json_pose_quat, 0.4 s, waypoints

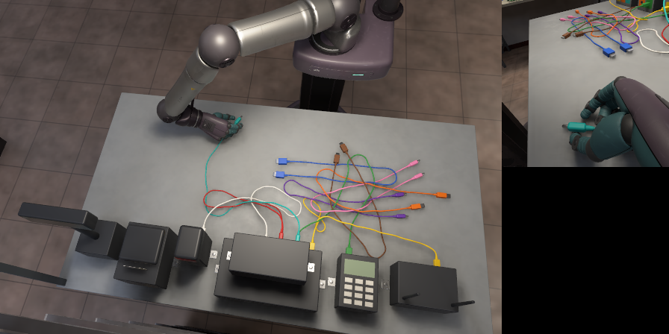R 241 -283 813, -56 44 -70, 58 82 5, 13, tips 17 27 125, 15 67 125, 6 43 74, -10 40 66, -22 39 60. Base. Camera 878 -40 1950, -38 -13 -91, -17 98 -7
{"arm": {"position": [0.241, -0.283, 0.813], "rotation": [0.361, -0.270, -0.882, -0.138], "gripper": 0.013, "thumb": [0.017, 0.027, 0.125], "index": [0.015, 0.067, 0.125], "middle": [0.006, 0.043, 0.074], "ring": [-0.010, 0.040, 0.066], "little": [-0.022, 0.039, 0.060]}, "base": [0.000, 0.000, 0.000]}

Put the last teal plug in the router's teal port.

{"arm": {"position": [0.241, -0.282, 0.812], "rotation": [0.359, -0.275, -0.881, -0.141], "gripper": 0.002, "thumb": [0.015, 0.036, 0.125], "index": [0.016, 0.059, 0.126], "middle": [0.006, 0.043, 0.073], "ring": [-0.010, 0.040, 0.065], "little": [-0.021, 0.039, 0.059]}}
